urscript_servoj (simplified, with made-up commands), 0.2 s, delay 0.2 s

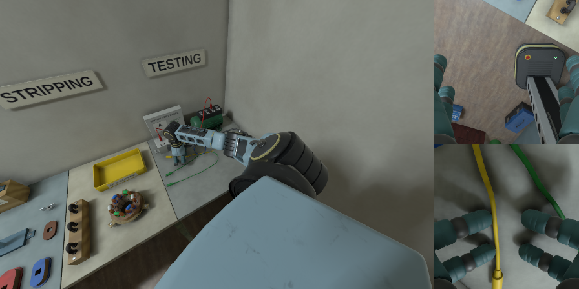R joints 33 36 -35 67 46 -83 -116, 514 -349 -7, 0 -1 -100, -61 79 0, 22, tips 19 -19 109, 19 19 109, -19 19 109, -19 -19 109. L joints 95 64 -86 101 -86 98 -52, 474 309 291, 0 0 -100, 0 -100 0, 112, tips 19 66 131, 19 -66 131, -19 -66 131, -19 66 131. Torso joints 785. Base. Head -57 49. Camera 97 -65 662, 36 -55 -76, -84 -55 0
right: servoj([0.5720, 0.6327, -0.6130, 1.1622, 0.8028, -1.4447, -2.0331])
right: rq_move(204)
right: set_thumb([0.019, -0.019, 0.109])
right: set_index([0.019, 0.019, 0.109])
right: set_middle([-0.019, 0.019, 0.109])
right: set_ring([-0.019, -0.019, 0.109])
left: servoj([1.6665, 1.1150, -1.5082, 1.7636, -1.4999, 1.7072, -0.9156])
left: rq_move(0)
left: set_thumb([0.019, 0.066, 0.131])
left: set_index([0.019, -0.066, 0.131])
left: set_middle([-0.019, -0.066, 0.131])
left: set_ring([-0.019, 0.066, 0.131])
set_torso([0.785])
set_base([0.000, 0.000, 0.0000])
set_head([-0.9915, 0.8576])

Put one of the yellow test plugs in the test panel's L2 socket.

right: servoj([0.6360, 0.5505, -0.6455, 1.0832, 0.7681, -1.4453, -2.0163])
right: rq_move(203)
right: set_thumb([0.019, -0.020, 0.109])
right: set_index([0.019, 0.020, 0.109])
right: set_middle([-0.019, 0.020, 0.109])
left: servoj([1.6663, 1.1136, -1.5084, 1.7615, -1.5001, 1.7071, -0.9163])
set_base([0.000, 0.000, -0.0002])
